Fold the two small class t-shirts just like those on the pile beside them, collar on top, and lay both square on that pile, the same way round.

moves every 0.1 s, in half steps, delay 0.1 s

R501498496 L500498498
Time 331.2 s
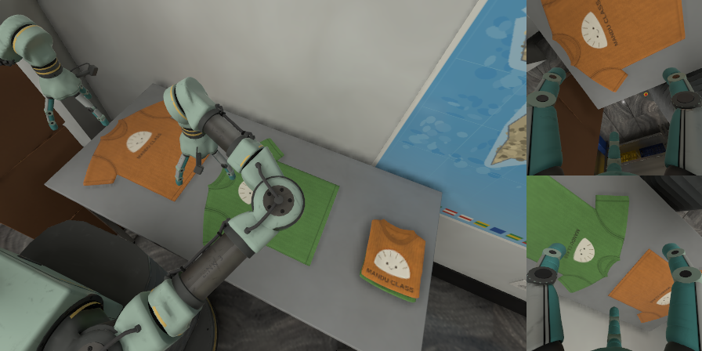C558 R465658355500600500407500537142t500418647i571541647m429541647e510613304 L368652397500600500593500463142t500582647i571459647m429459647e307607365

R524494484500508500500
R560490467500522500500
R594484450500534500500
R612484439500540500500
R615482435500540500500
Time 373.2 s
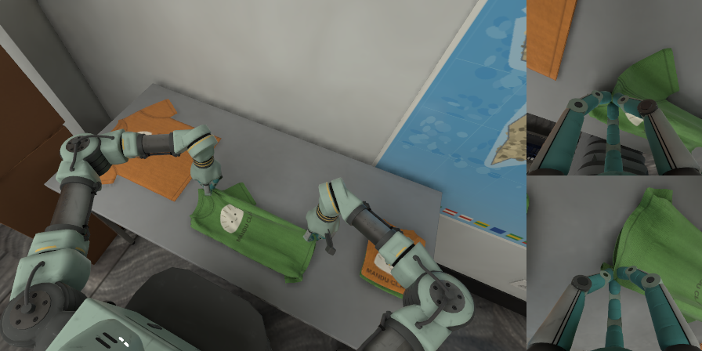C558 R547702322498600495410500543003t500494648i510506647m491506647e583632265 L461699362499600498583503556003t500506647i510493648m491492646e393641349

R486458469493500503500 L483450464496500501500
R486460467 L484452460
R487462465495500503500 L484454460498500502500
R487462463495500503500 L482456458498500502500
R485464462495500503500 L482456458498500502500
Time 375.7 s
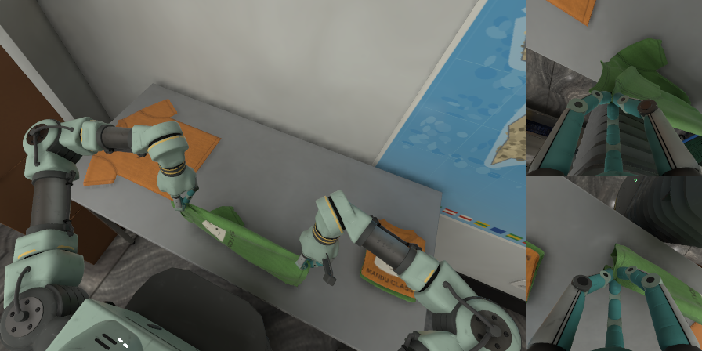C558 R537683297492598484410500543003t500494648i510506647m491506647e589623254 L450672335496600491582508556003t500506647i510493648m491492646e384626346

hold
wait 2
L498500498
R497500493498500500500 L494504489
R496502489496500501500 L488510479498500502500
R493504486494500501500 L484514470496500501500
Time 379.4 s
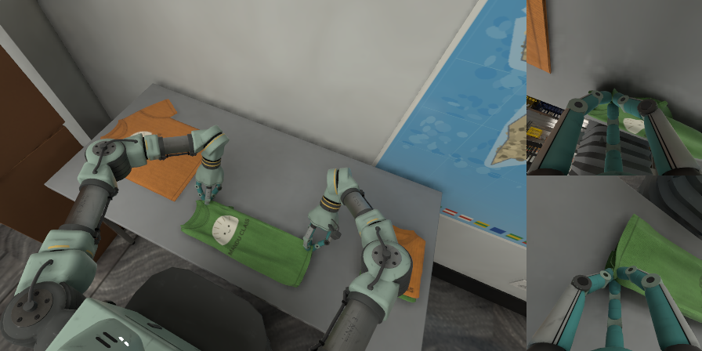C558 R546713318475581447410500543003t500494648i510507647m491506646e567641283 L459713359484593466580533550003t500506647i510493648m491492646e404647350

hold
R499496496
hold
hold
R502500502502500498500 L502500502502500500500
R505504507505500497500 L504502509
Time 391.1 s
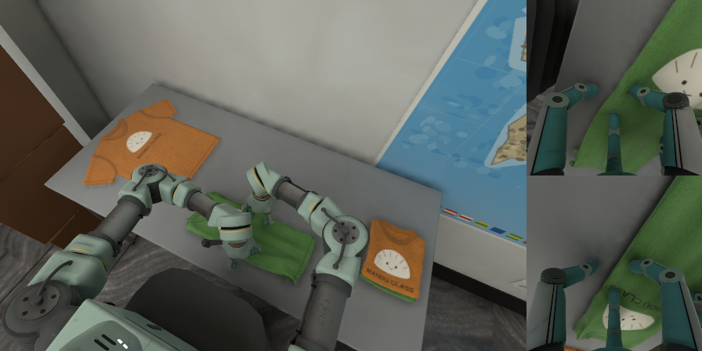C558 R505718347500600500456500410052t500466646i529517647m471517647e548639295 L488718313500600501444499583051t500534646i529483646m471483646e427665344

Lt500497500i495503499m505503499
Lt500495499i492505498m508505498
Rt500505500i495497500m505498500 Lt500489497i485509495m515509495
R499504496 L500502500t500481493i477513489m523513489
Rm505497500 Lt500479492i476514487m524514487
Rt500505500i496497500m504497500 Lt500483493i482510490m519511490
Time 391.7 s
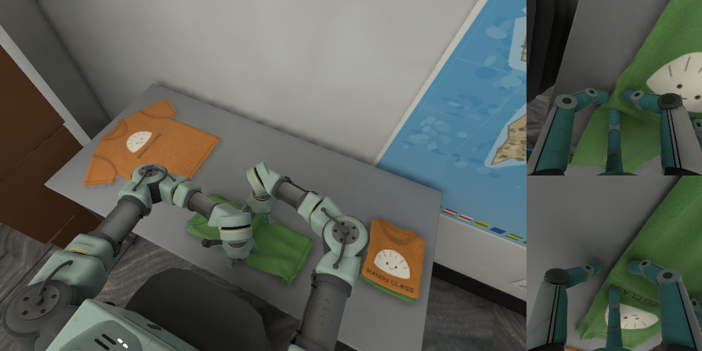C558 R505718347500600500457500410044t500470646i526515647m474515647e548639295 L488718313499600501444499583013t500519641i511494639m489494639e427665344

Ri496498500m504497500 L500502498t500488497i488506495m512506495
Rt500504500i496498500m504497500 Lt500490497m513506495
Rt500504500i496498500m504498500 Lt500488495i486506493m515507493
Rt500504500i496498500m504498500 L498502498t500484493i482508490m518509490
Rt500504500i496498500m504497500 L498504498t500482492i481509489m519509489
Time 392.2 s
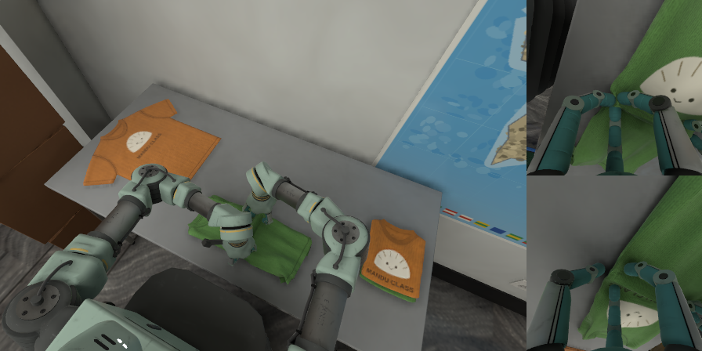C558 R505718347500600500457500410032t500477646i521512646m479513646e548639295 L488718313499600501444499583003t500513643i507498640m492497640e427665344

Rt500504500i497498500 Lm520510488
Rt500504500i497497500m503497500 Lt500482491i480510487m521511487
Rt500504500i497497500m503497500 Lt500482490
Rt500504500i497498500m503497500 L498504498
Rt500504500i496498500m503497500 Lt500482489i479511484m522512484
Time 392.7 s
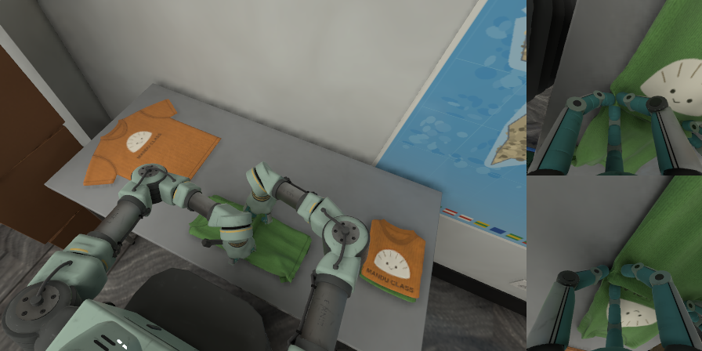C558 R505718347499600500457500410023t500483646i517510646m482511646e548639295 L488718313500600501444499583002t500511644i507497643m492496643e427665344

Rt500504500i496498500m504497500
Rt500504500i496498500
Rt500504500i496497500m504497500
Rt500505500i496497500m502498500
Rt500505500i496497500m499499500
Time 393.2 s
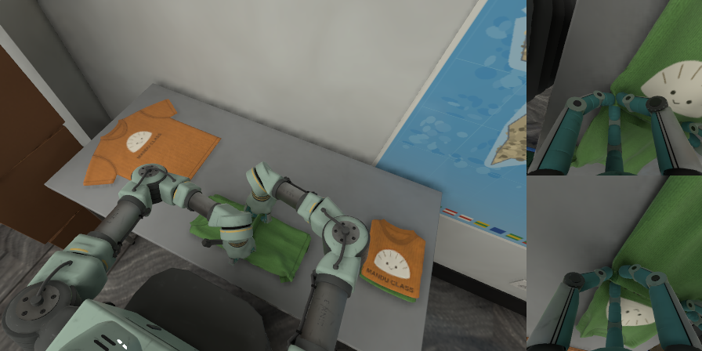C558 R505718347499600500457500410014t500489647i514508647m485510647e548639295 L488718313500600501444499583002t500511644i507497643m492496643e427665344

Rt500505500i495497500 L498504498
Rt500505500i495497500
Rt500506500i499499500
Rt500506499i500499499
Rt500505497i494495497m505496498
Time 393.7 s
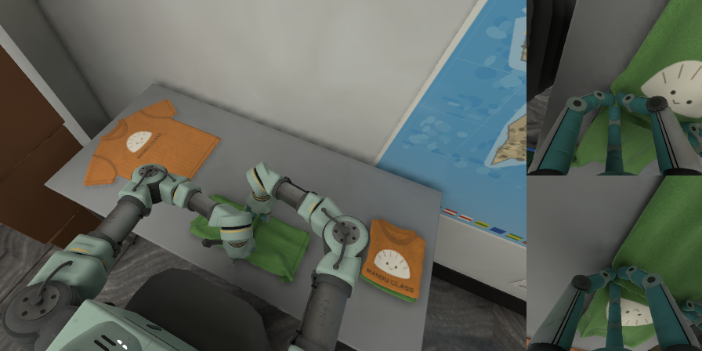C558 R505718347500600500457500410009t500494648i511508647m484510647e548639295 L489718313500600501444499583002t500511644i507497643m492496643e427665344

Rt500513491i482488489m516489491
Rt500521486i473482480m525484483
Rt500523484i470481477m526483481
Ri471481477 L498504498
R500504498
L500504500
R501504496
L500504500
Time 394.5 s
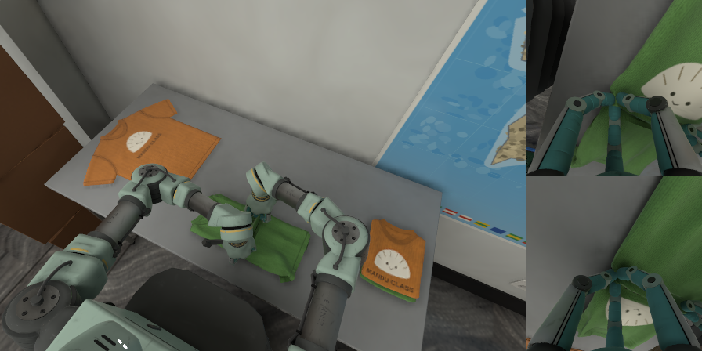C558 R505718347500600500457500410003t500496646i509507646m489508645e548639295 L489718313500600501444499583002t500511644i507497643m492496643e427665344

R499504496 L500504500
hold
R499504496 L500504500
L500504502
R499504496
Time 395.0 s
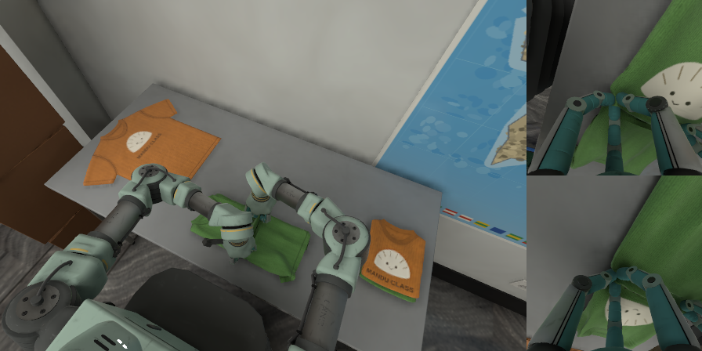C558 R504718346500600500457500410003t500496646i509507646m489508645e549639295 L489718313499600501444499583002t500511644i507497643m492496643e427665344

L502504502
R499504494
L502502502
R499506494
L502504502
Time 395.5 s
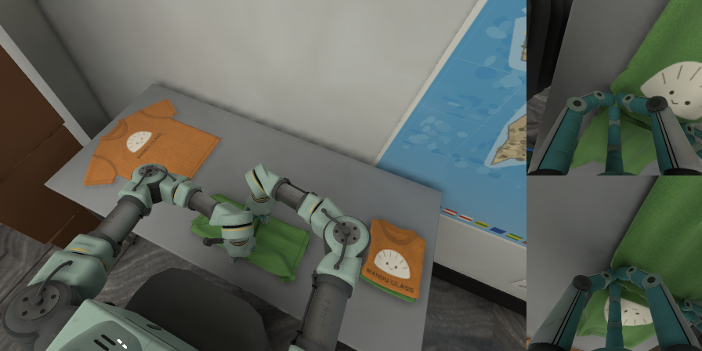C558 R504718346500600501457501410003t500496646i509507646m489508645e549639295 L489718314499600500444499583002t500511644i507497643m492496643e427665344

R499504494
hold
R499504494 L500504502
hold
R499506496
L500502500
R499504496
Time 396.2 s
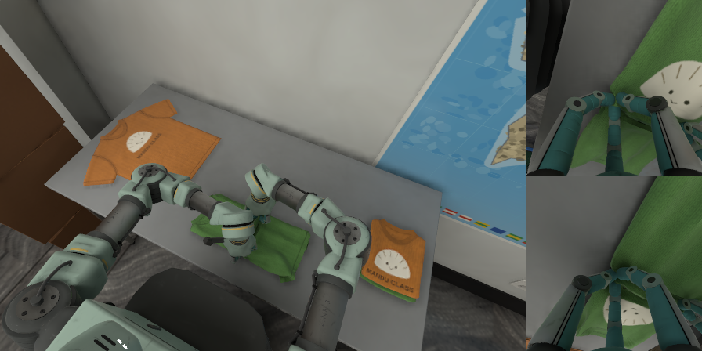C558 R504718346500600501457501410003t500496646i509507646m489508645e549639295 L489718314499600500444499583002t500511644i507497643m492496643e427665344

L500504500
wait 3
R499492496 L500492500
R499480496 L500480500
R501470496 L500468500
R500462498 L500462498
R500460498 L498460498
R498458498 L498460498
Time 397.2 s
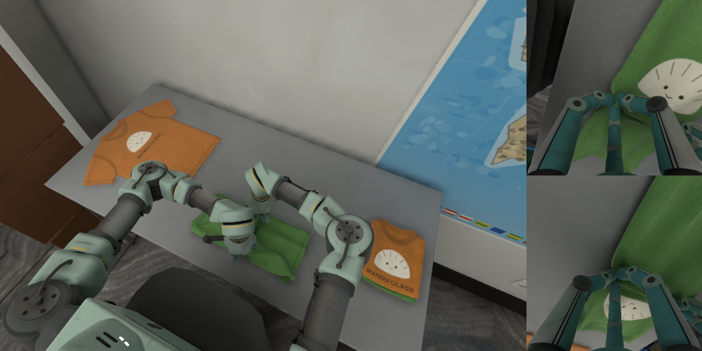C558 R504715346500600500457500410003t500496646i509507646m489508645e550636295 L489715315499600500444499583002t500511644i507497643m492496643e428662345

R500460498 L498460498
R500460498498500500500 L500460498498498498500
R500460498 L500460498
R500460498 L500460500
R498460498 L500460500500500500500
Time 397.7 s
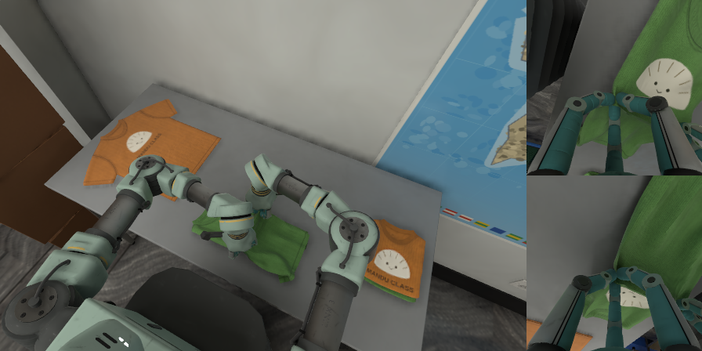C558 R504706346500600500457500410003t500496646i509507646m489508645e550631294 L489707314500600500443500582002t500511644i507497643m492496643e428658346

R498460498 L498462498
R499462496 L500462498
R500462498 L500462498
R500460498 L500462498
R500462498 L500462498
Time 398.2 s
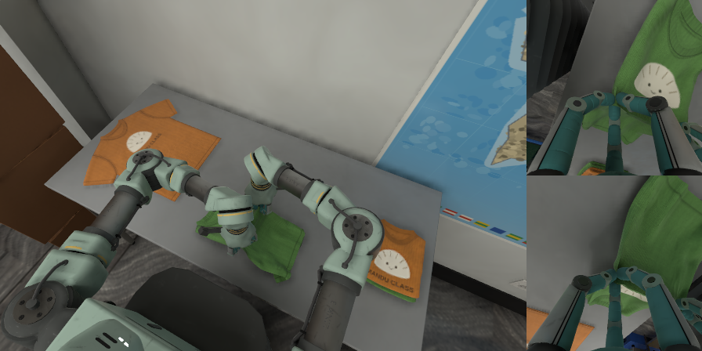C558 R504699346500600500457500410003t500496646i509507646m489508645e550625294 L489699315500600500443500582002t500511644i507497643m492496643e429652347

R500472498 L498472498
hold
hold
L500498498
hold
hold
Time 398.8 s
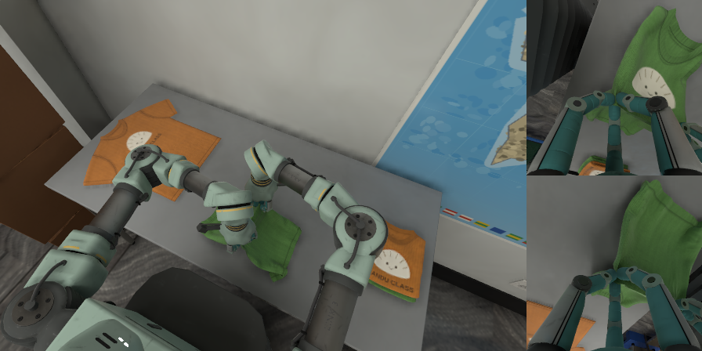C558 R504694346500600500456500410003t500496646i509507646m489508645e550622293 L489694315500600500443500582002t500511644i507497643m492496643e429649348

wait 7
R498482498 L498482498
R498466498 L498468498
R500454498 L498454498
R500452498 L501454496
R501452496 L501452496
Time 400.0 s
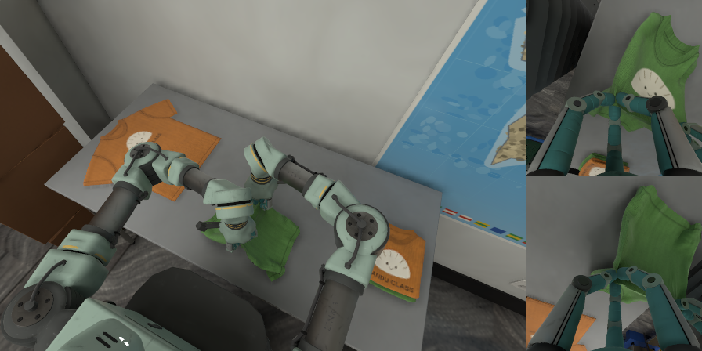C558 R504690346500600500457500410003t500496646i509507646m489508645e550620293 L489690314500600500443500582002t500511644i507497643m492496643e430646348

R500452498 L501452496
R498452498500498500500 L498452498
R498452498 L498452498
R498452498 L498452498
R500452498 L500452498
